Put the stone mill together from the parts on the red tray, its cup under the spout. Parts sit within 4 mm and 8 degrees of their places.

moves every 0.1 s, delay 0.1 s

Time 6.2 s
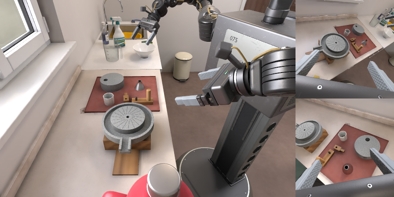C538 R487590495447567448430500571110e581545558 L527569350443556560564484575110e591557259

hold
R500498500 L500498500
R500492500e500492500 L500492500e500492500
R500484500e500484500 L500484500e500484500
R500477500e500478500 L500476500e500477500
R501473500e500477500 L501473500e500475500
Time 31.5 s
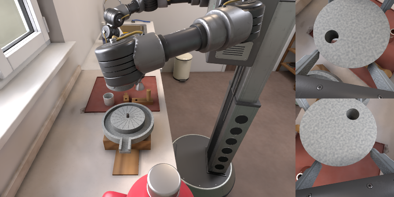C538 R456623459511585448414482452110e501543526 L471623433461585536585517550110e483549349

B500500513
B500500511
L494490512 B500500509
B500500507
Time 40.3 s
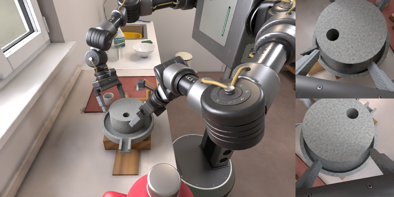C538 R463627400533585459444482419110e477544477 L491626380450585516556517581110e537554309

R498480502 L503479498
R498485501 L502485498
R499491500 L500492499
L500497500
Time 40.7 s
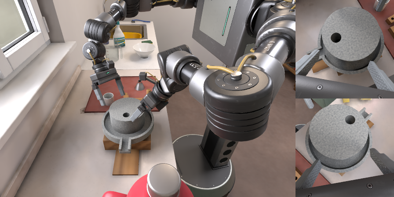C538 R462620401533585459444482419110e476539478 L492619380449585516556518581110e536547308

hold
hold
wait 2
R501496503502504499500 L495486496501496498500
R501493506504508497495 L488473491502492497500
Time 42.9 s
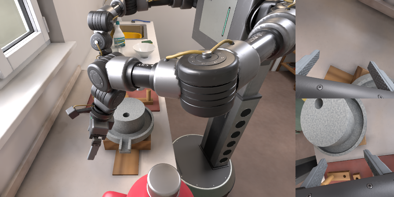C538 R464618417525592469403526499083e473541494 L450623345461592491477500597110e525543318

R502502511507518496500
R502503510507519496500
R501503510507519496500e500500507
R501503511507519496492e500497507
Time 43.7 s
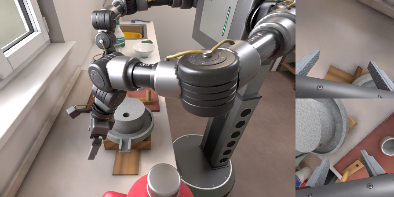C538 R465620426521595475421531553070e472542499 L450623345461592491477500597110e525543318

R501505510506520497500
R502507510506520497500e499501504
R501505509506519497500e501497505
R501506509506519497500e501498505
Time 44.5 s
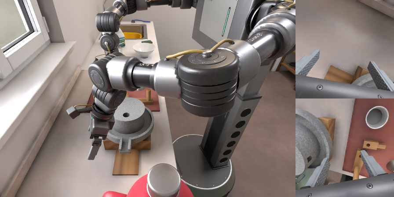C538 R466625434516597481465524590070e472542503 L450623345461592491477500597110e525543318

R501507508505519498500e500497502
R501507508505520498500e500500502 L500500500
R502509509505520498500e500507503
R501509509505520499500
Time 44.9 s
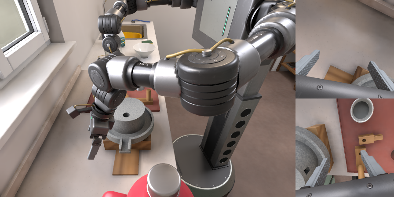C538 R466628437514598483491518598070e472543505 L450623345461592491477500597110e525542318

R501508509505520499500
R500507508504520499500e499498500
R501508508504520499500e499497500
R501508508504520499500
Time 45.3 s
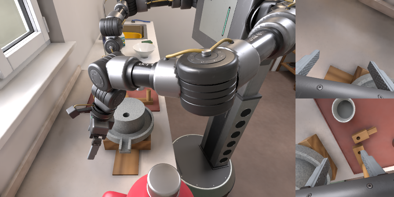C538 R467632441511598486520511597070e472545506 L450623346461592491477500597110e525542318

R501509508504520499500
R500508508504520500500
R501509508504520500500
R501508508504520500500
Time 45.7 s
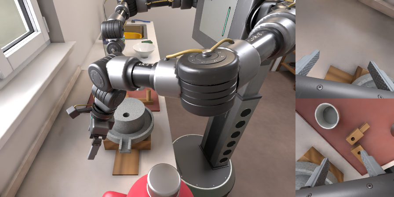C538 R467635444509599489546506589070e473546507 L450623346461592491477500597110e525543318

R501508508504520500500
R501508508504520500500e500501500
R501509508504521500500e500497500
R501508508503521501500e500499501
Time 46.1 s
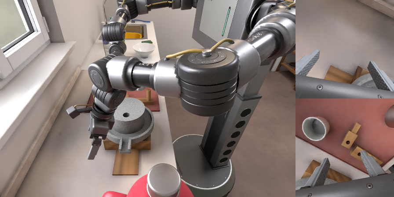C538 R467639447506600493569501572070e473549508 L450623346461592491477500597110e525543318

R502508508503520501500
R502508509503520501500
R500508509503520501500
R500508509503520501500
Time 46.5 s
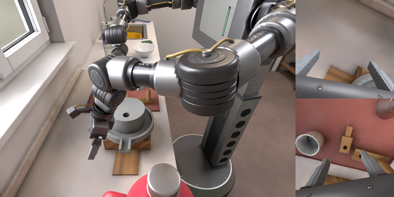C538 R468642450503600496587499549070e473550508 L450623346461592491477500597110e525542318

R501509508503520501500e501505501
R501508507502520501500e500499500
R501506506502517501500e499496498
R500504505501512501500
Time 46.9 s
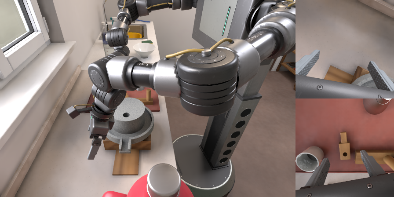C538 R468645453501600499597499523070e474552509 L450623346461592491477500597110e525542318

R501503503501506501500
R500501501
hold
hold
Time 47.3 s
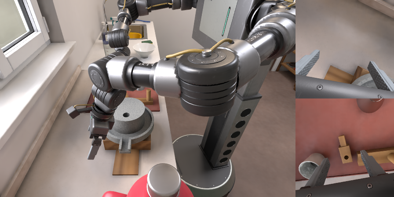C538 R468647455500600500599500512070e473552509 L450623346461592491477500597110e525543318

R501509499500500499490
R501518498500500499484
R500522498
R499519498500500500491
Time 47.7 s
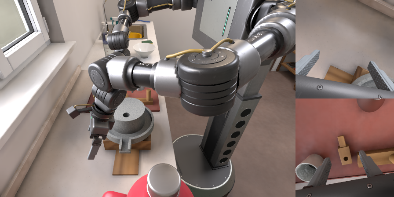C538 R468650454501600500599499512056e474554508 L450623346461592491477500597110e525543318

R500517499
R500515500
R501513501
R500511500
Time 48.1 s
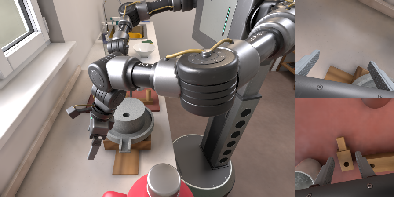C538 R468657454501600500599499512047e475559506 L450623346461592491477500597110e525543318

R500507500
hold
hold
R501499500500500500460
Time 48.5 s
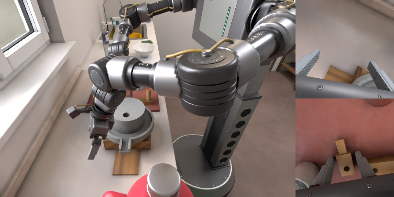C538 R468661454501600500599499512047e476561506 L450623346461592491477500597110e525543318

R500500500500500500460
R500500500500500500460
R500500500500500500462
hold
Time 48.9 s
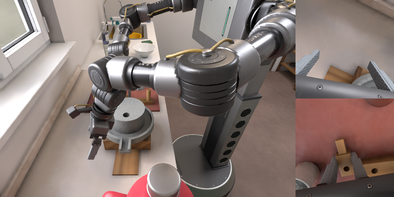C538 R468660454501600500599499512029e476561506 L450623346461592491477500597110e525543318

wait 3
R500485500500499500500
R500472499500497500500
R501471496499490500500
R503482495500484500500
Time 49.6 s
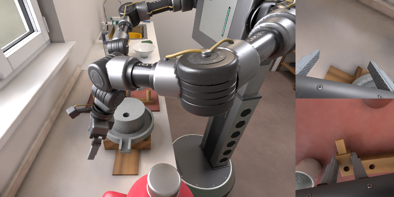C538 R468655454501600500599499514029e475558507 L450623346461592491477500597110e525543318

R502490494500480500500
R502494493500480500500e498489491
R502495493500480500500
R502494493500480500500
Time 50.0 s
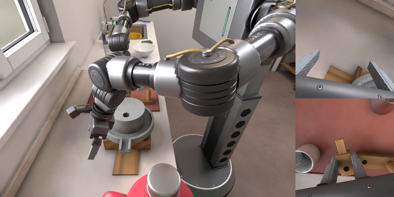C538 R469650451501600500593499538029e474553505 L450623346461592491477500597110e525542318

R503494494500480500500
R503494494500480500500
R502494494500480500500
R502494494500480500500
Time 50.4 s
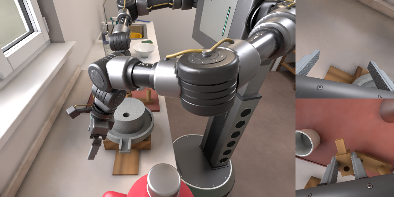C538 R470647449500600500579500562029e473550502 L450623346461592491477500597110e525542318

R502494493500480500500
R503494493500480500500
R503494494500480500500
R502494494499480500500
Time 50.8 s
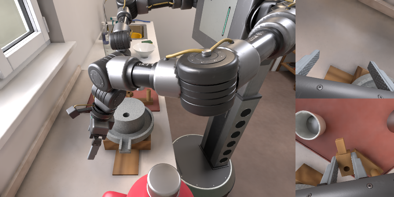C538 R470645446500600500558499582029e473547499 L450623346461592491477500597110e525542318

R502494493499480500500
R502494494500480500500e500488492
R502494494500480500500
R502494493500479500500
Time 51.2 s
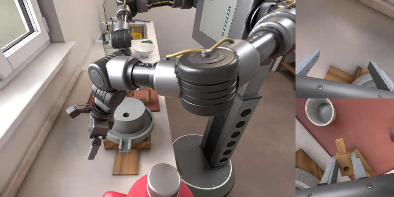C538 R471643444500600500533500594029e473543496 L450623346461592491477500597110e525542318

R503494493500480500500
R503494494500480500500
R502494494500480500500
R502494494500480500500
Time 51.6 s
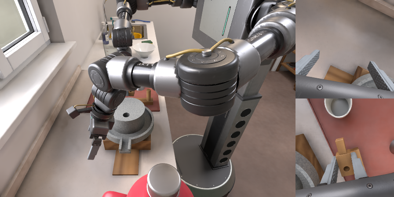C538 R472641441500600500505500600029e473540493 L450623345461592491477500597110e525542318

R502494493500480500500
R503494494500480500500
R503494494500480500500
R502494494500480500500
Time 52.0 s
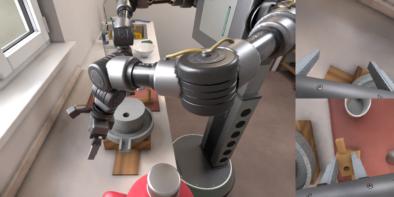C538 R473638438500600500477500597029e473537490 L450623346461592491477500597110e525542318

R502494493500480500500
R502494493500480500500
R502494494500480500500
R502494494500480500500
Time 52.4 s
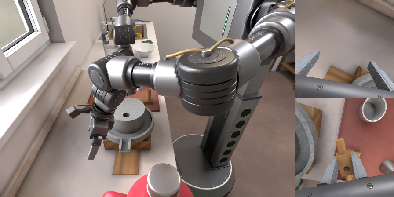C538 R474636436500600500450500587029e474534487 L450623346461592491477500597110e525542318

R502494494500480500500e502488492
R503494493500480500500
R503494493500480499500
R503494493500480499500
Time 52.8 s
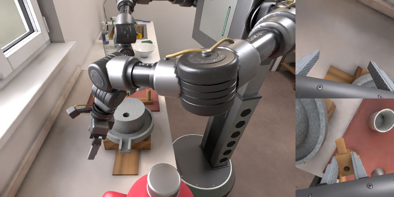C538 R475634433500600500428500569029e475530484 L450623346461592491477500597110e525542318

R501494494499480500500
R502494494499480500500
R502494494500480500500
R503494494500480500500
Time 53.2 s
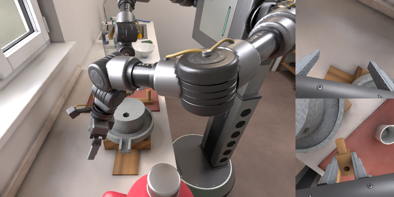C538 R476631430501600500411501546029e476527481 L450623346461592491477500597110e525542318

R502494494500480500500
R502494494500480500500
R502495493500481500500
R502495493500482500500
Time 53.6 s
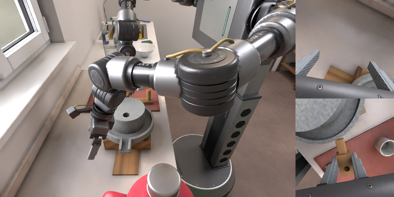C538 R476629428501600500402501520029e477523478 L450623345461592491477500597110e525542318

R502498489500487500500
R501501485500493500500
R501502488500497500500
hold
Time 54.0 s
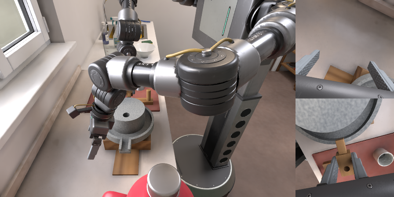C538 R477628424501600500400501501029e479522473 L450623346461592490477500597110e525542318

hold
hold
hold
hold
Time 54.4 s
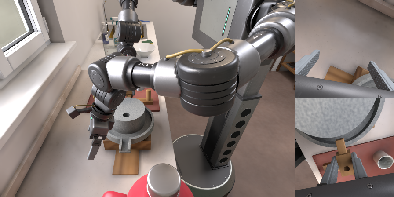C538 R477628422501600500400501500029e479523472 L450623346461592491477500597110e525542318

R500500495499500500500
R500500490498500501500
R501500487
R501500487
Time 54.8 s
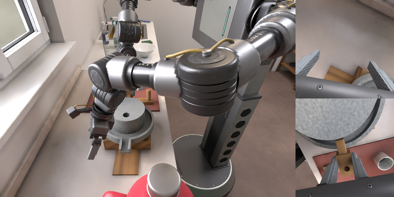C538 R477628420500600499400500500029e479523472 L450623345461592491477500597110e525542318

R501500487
R500500487
R500500488
R500499489
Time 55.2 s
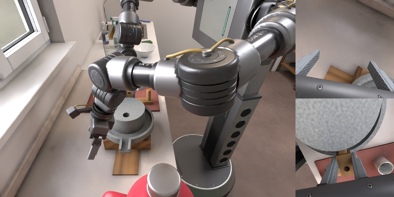C538 R477629415500600499400500500029e481524467 L450623345461592491477500597110e525542318

R500499494
hold
R500500498
hold
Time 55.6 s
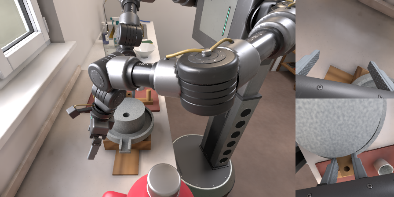C538 R477628413500600499400500500029e482524465 L450623346461592490477500597110e525542318

hold
R500500498499500500521
hold
hold
R500500500500500500500
